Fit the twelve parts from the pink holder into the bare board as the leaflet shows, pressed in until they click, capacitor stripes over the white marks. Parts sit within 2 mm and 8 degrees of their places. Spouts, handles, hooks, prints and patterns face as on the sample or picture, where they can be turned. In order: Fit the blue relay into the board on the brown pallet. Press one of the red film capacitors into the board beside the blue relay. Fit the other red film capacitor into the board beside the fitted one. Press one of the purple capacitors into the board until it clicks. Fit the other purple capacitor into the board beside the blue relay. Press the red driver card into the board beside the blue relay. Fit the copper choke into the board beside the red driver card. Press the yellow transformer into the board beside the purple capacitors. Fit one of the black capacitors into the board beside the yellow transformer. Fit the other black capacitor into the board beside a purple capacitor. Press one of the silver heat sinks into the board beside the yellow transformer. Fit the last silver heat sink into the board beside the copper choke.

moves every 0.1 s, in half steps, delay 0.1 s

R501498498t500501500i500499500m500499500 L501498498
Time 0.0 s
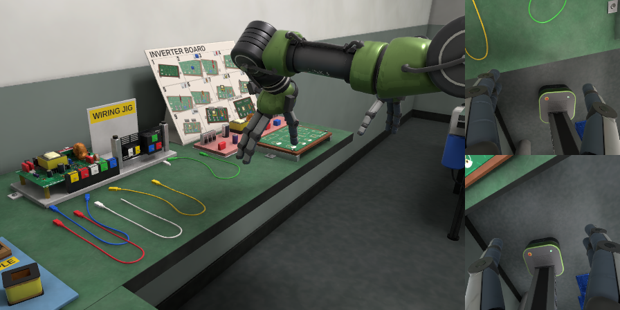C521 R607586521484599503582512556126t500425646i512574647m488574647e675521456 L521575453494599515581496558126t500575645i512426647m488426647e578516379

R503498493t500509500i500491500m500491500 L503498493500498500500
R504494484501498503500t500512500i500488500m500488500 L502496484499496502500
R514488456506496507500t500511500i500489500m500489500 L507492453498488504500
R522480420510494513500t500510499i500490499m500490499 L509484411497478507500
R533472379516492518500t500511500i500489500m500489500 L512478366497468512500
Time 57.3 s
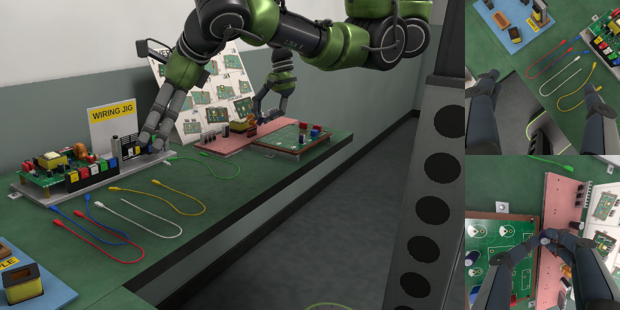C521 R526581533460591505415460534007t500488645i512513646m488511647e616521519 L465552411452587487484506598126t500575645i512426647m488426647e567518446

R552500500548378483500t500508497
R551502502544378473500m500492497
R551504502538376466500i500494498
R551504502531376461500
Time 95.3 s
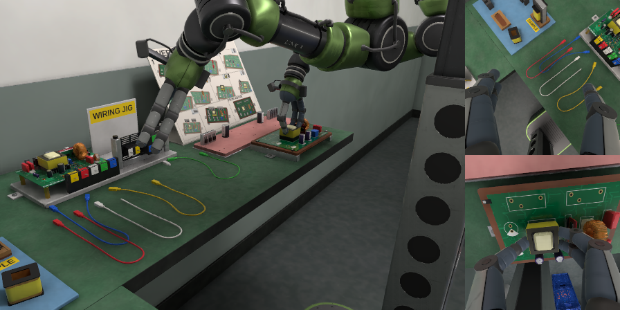C521 R546589534503600503561496579040t500473643i512530646m488530646e632519512 L465552411452587487484506598126t500575645i512426647m488426647e567518446

hold
Rt500519494i500483496m500483496
Rt500507498i500494499m500494499
Rt500499500i500501500m500501500
Rt500498500i500502500m500502500
Rt500498500i500502500m500502500
hold
R503498499
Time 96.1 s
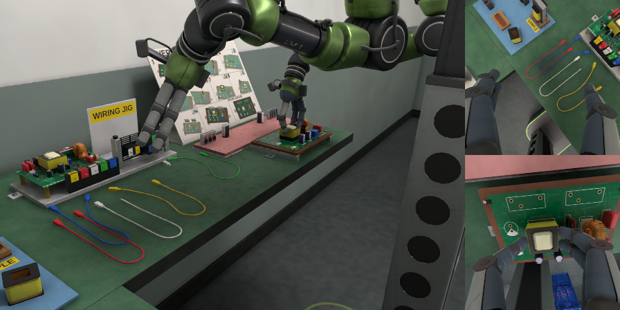C521 R546589534503600503561496579046t500469644i512532646m488532646e632519512 L465552411452587487484506598126t500575645i512426647m488426647e567518446

R502486501501496503500
R501472503501490507500
R499460513504470512500
R496458526506448518500t500499500
R490468539512418518500t500498501i500501500m500501500
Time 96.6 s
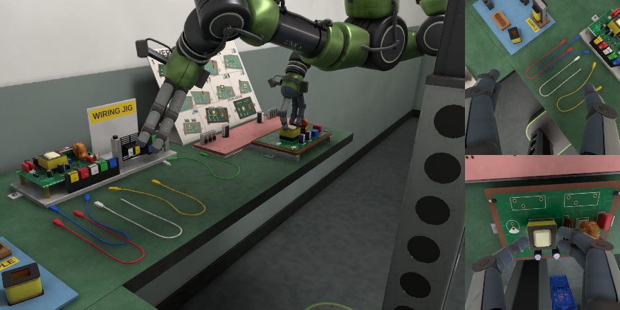C521 R545585535500600504556497583046t500469644i512532646m488532646e633519511 L465552411452587487484506598126t500575645i512426647m488426647e567518446

R486482550517398516500t500497501
R483490556526384515500
R482494560532378516500t500498501
R482494560540378514500
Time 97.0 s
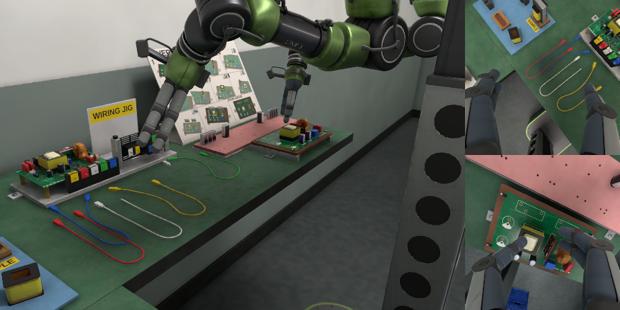C521 R543581543486599509506492599049t500467645i512533646m488533646e627520513 L465552411452587487484506598126t500575645i512426647m488426647e567518446

R483496558547380511500
R483496556552382506500
R483496556555382499500
R483496558552382485500
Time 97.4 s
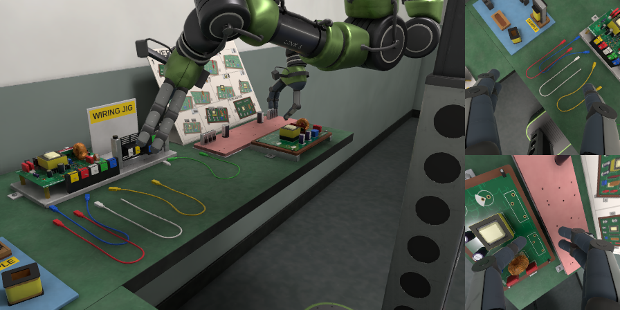C521 R539580554468593518442466574051t500465645i512533646m488533646e623521515 L465552411452587487484506598126t500575645i512426647m488426647e567518446

R480498559548384472500
R479500561538384460500
R477502560531382452500
R478502563521380448500
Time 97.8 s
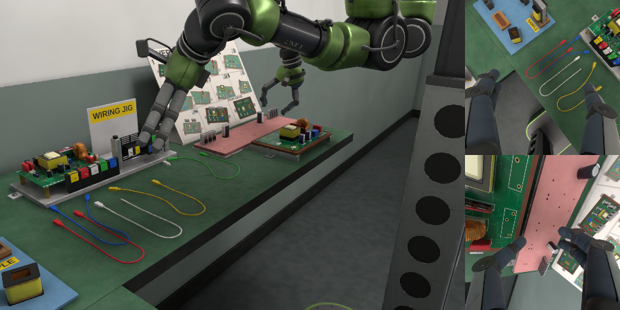C521 R536580564466592520407464509051t500465645i512533646m488533646e617521519 L465552411452587487484506598126t500575645i512426647m488426647e567518446

R478502563516380450500
R481502561512378455500
R481502561509376463500
R481502561505376467500
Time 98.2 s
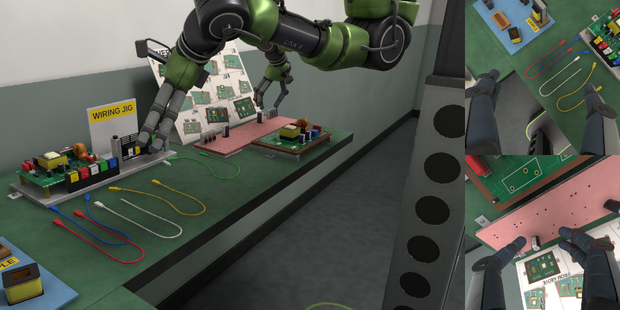C521 R532581575482598511419492442051t500465645i512533646m488533646e607521523 L465552411452587487484506598126t500575645i512426647m488426647e567518446

R481502561501376472500
R483512558497386477500
R484522550494400482500
R489528537496428490500
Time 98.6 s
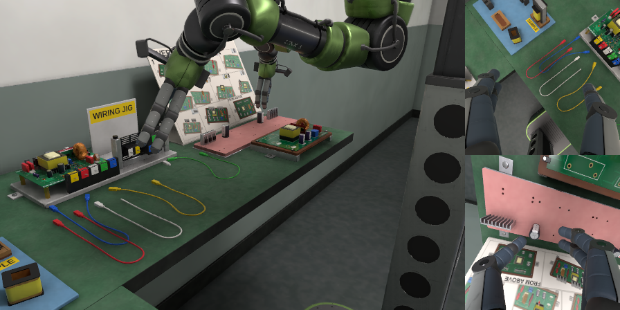C521 R529582585496600503478502403051t500465645i512533646m488533646e604521525 L465552411452587487484506598126t500575645i512426647m488426647e567518446

R493528521498454495500
R499520508
hold
hold
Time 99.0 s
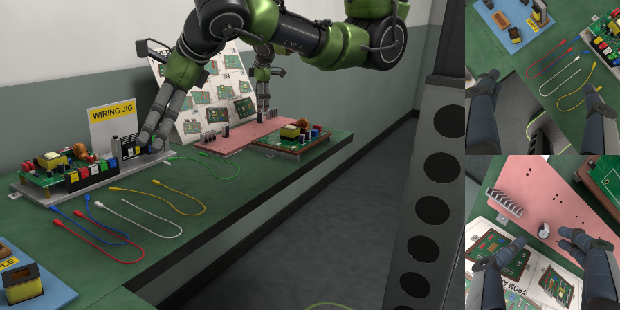C521 R527587590501600500512500401051t500465645i512533646m488533646e602520527 L465552411452587487484506598126t500575645i512426647m488426647e567518446

hold
hold
R503500499t500504500i500496500m500496500
R503502499t500511500i500489500m500490500
Rt500503500i500498500m500498500
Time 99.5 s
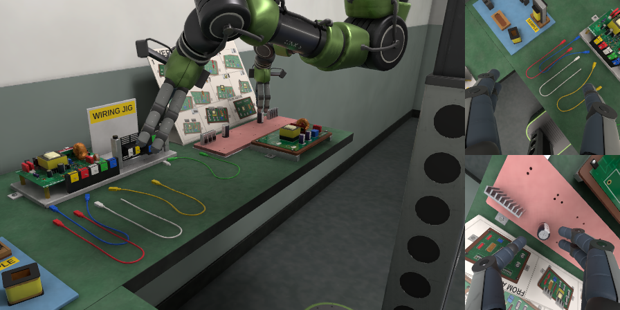C521 R527587590500600500512500401050t500466645i512533646m488533646e602520527 L465552411452587487484506598126t500575645i512426647m488426647e567518446

R502504501t500502500i500498500m500498500
R502506501t500502500i500499500m500499500
R500510500t500505499i500496500m500496500
R501516498t500503500i500497500m500497500
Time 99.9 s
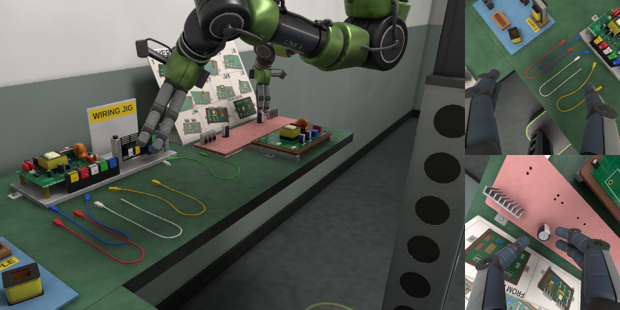C521 R528588590500600500512500401040t500471646i512528646m488528646e602520527 L465552411452587487484506598126t500575645i512426647m488426647e567518446

R501522498i500500501m500500501
R503522499t500503500i500498500m500498500
R503518499t500502500i500497500m500497500
Rt500503499i500497499m500497499
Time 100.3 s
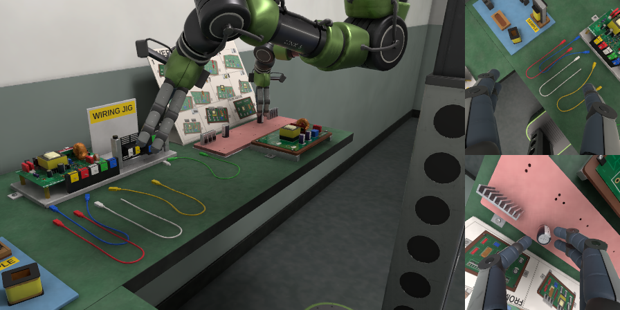C521 R527591590500600500512500401034t500474645i512526647m488526647e602520527 L465552411452587487484506598126t500575645i512426647m488426647e567518446

Rt500501500i500498500m500498500
Rt500503499i500498499m500498499
Rt500506499i500496499m500496499
Rt500499500i500500501m500499500
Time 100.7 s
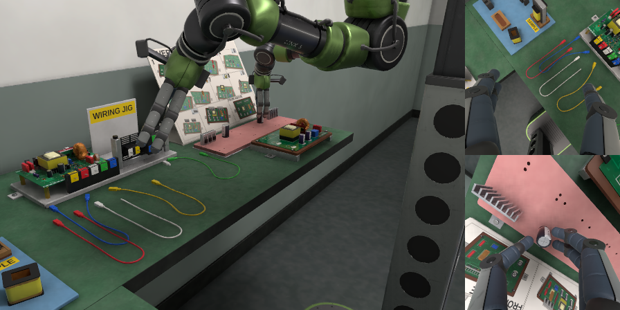C521 R528593590500600500512500401028t500478645i512522646m488523646e602520527 L465552411452587487484506598126t500575645i512426647m488426647e567518446

Rt500498501i500501501m500501501
Rt500502501i500497501m500497501
Rt500503501i500495500
Rt500504500i500494500m500495500
Rt500505500i500494500m500495500
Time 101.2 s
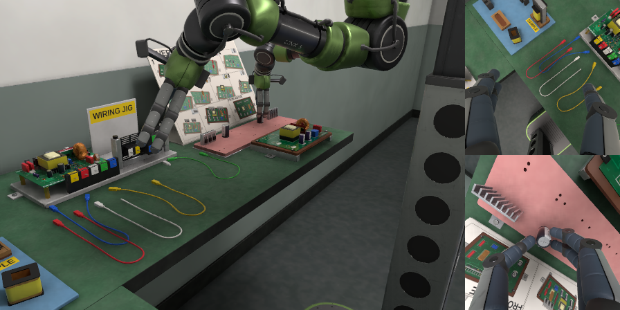C521 R528593590500600500512500401021t500481645i512519647m488519647e602520527 L465552411452587487484506598126t500575645i512426647m488426647e567518446

Rt500505500i500494500m500495500
Rt500499500i500497500m500495500
Rt500502499i500497499m500498499
Rt500506497i500495497m500496498
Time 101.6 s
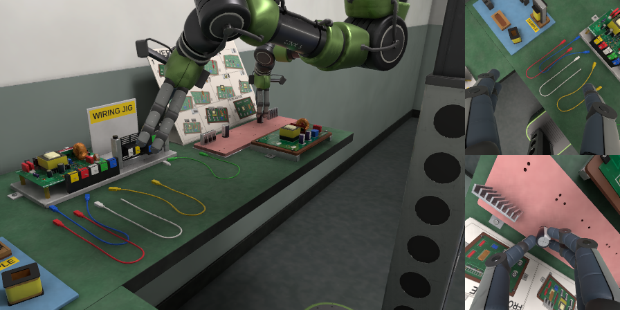C521 R528593590500600500512500401017t500481646i512516648m488516647e602520527 L465552411452587487484506598126t500575645i512426647m488426647e567518446

Rt500511496i500494497m500495497
hold
R501492498t500509497i500494498
R501482498i500493498m500494498
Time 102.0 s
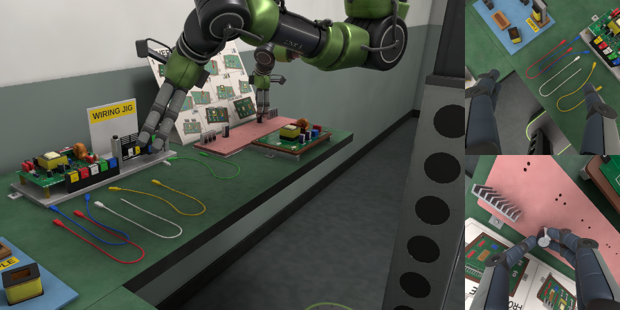C521 R528593590500600500512500401015t500484645i512515647m488516646e602520527 L465552411452587487484506598126t500575645i512426647m488426647e567518446

R502458484
R505430461
R510422424497500501500
R516438383
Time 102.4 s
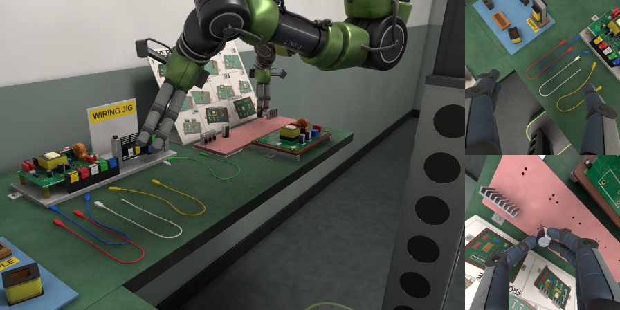C521 R528585586500600501512501401015t500484645i512515647m488516646e604521526 L465552411452587487484506598126t500575645i512426647m488426647e567518446

R518462352496498500500
R519482333496500498500
R520494326496500498500
R521500325494500498500
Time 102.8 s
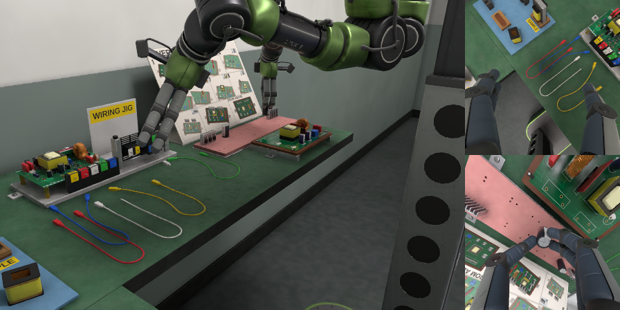C521 R530578561500600499512499401015t500484645i512515647m488516646e614521520 L465552411452587487484506598126t500575645i512426647m488426647e567518446

R521502333
R520502348
R515510381496500500500
R510522420
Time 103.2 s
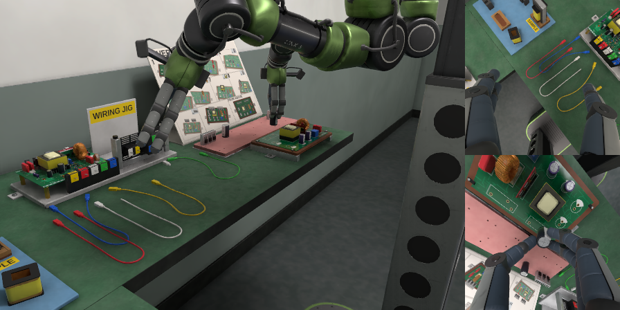C521 R533578534501600498513498401015t500484645i512515647m488516646e621521520 L465552411452587487484506598126t500575645i512426647m488426647e567518446

R505534457
R504540480
R503534493498500499500
hold
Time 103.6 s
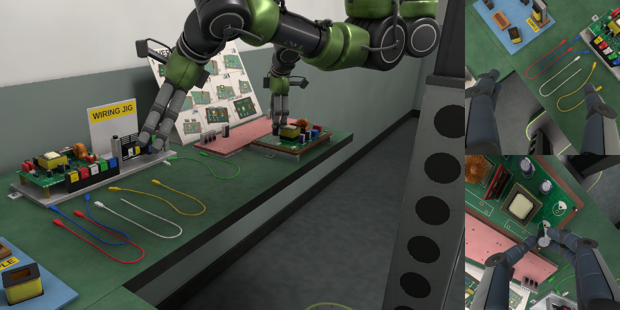C521 R534584526501600496512496401015t500484645i512515647m488516646e622521521 L465552411452587487484506598126t500575645i512426647m488426647e567518446

R502508501
hold
hold
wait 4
R501502498503504499500
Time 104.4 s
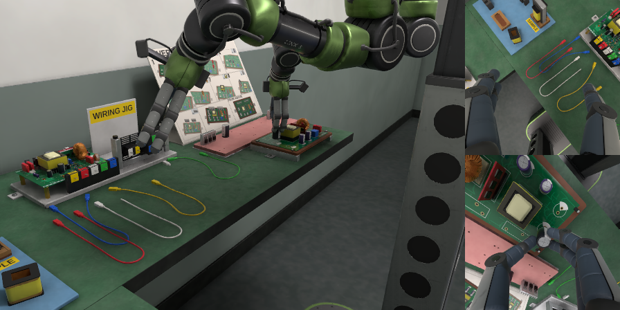C521 R534586526501600496512496401015t500484645i512515647m488516646e621521521 L465552411452587487484506598126t500575645i512426647m488426647e567518446

R502504496504506500500
R502508496
R503512499
R502512501
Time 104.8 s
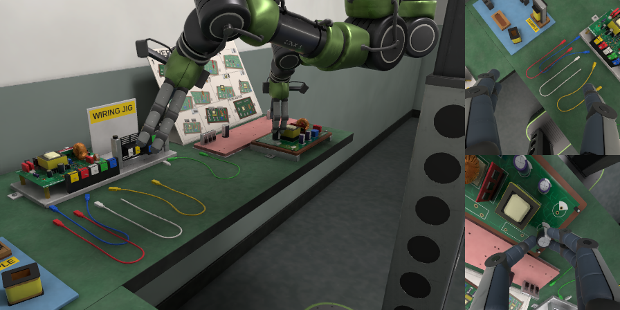C521 R534587526501600498510498401015t500484645i512515647m488516646e620521521 L465552411452587487484506598126t500575645i512426647m488426647e567518446

R502512501
hold
R503508499
hold
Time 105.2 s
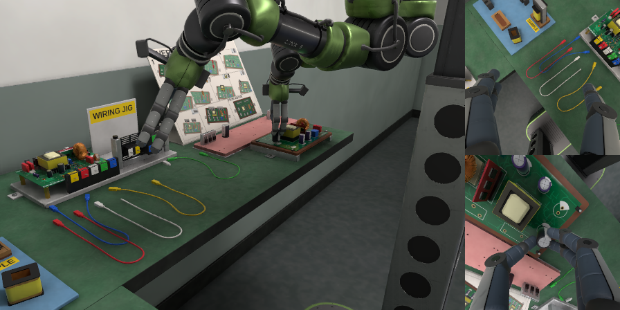C521 R534588526501600498510498401015t500484645i512515647m488516646e620521521 L465552411452587487484506598126t500575645i512426647m488426647e567518446

hold
hold
R504508502499500497500t500509497i500491496m500491497
R504510502t500517493i500484494m500485495
R504516502496500498500t500523489i500480491m500480492
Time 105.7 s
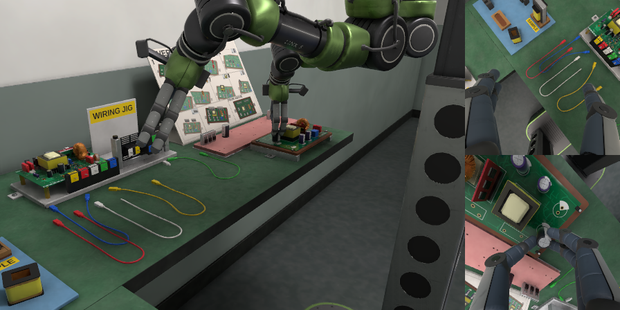C521 R534588526501600498510498401014t500484645i512515646m488516646e620521521 L465552411452587487484506598126t500575645i512426647m488426647e567518446

R504520502
R506526502494500500500t500523489
R506528502i500480492
R506528502494500498500t500523489
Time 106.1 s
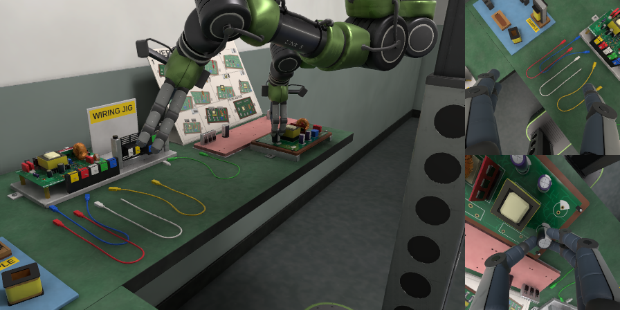C521 R534589526501600496510496401013t500485644i512514646m488515646e620521521 L465552411452587487484506598126t500575645i512426647m488426647e567518446

R506528502
hold
hold
hold
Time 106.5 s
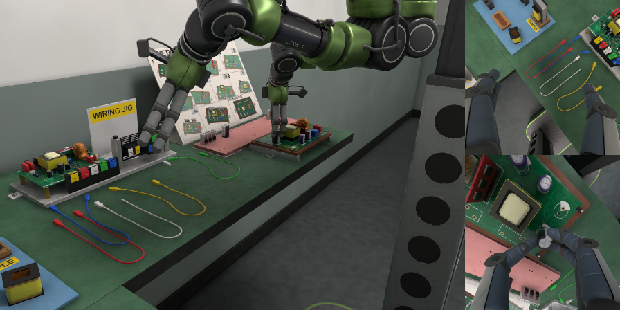C521 R534590526501600494510494401012t500486643i512515646m488516646e619521521 L465552411452586487484506598126t500575645i512426647m488426647e567518446

R504514502
R504506502
R502500501
R502496501
